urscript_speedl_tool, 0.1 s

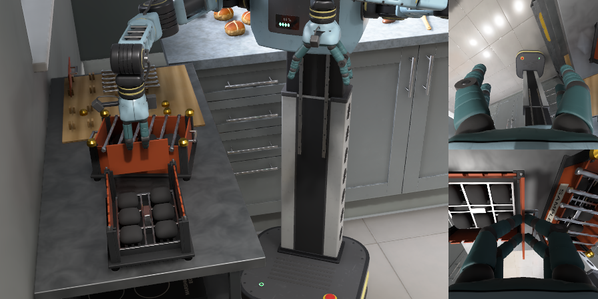R -235 788 1356, -2 100 7, -18 -7 98, 0, tips 19 -7 130, 19 7 130, -19 7 130, -19 -7 130. L 201 664 1438, 0 100 0, -94 0 33, 112, tips 19 66 131, 19 -66 131, -19 -66 131, -19 66 131. Base. Camera 960, -2 51 86, 100 4 0

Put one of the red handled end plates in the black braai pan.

speedl(in_tool([-0.002, -0.006, 0.098, 0.00, 0.00, 0.00]), a=5) # right
rq_move(255) # right
set_thumb([0.000, 0.000, 0.000]) # right
set_index([0.000, 0.000, 0.000]) # right
set_middle([0.000, 0.000, 0.000]) # right
set_ring([0.000, 0.000, 0.000]) # right
speedl(in_tool([0.000, 0.000, 0.000, 0.00, 0.00, 0.00]), a=5) # left
rq_move(0) # left
set_thumb([0.000, 0.000, 0.000]) # left
set_index([0.000, 0.000, 0.000]) # left
set_middle([0.000, 0.000, 0.000]) # left
set_ring([0.000, 0.000, 0.000]) # left
set_base([0.000, 0.000, 0.00])
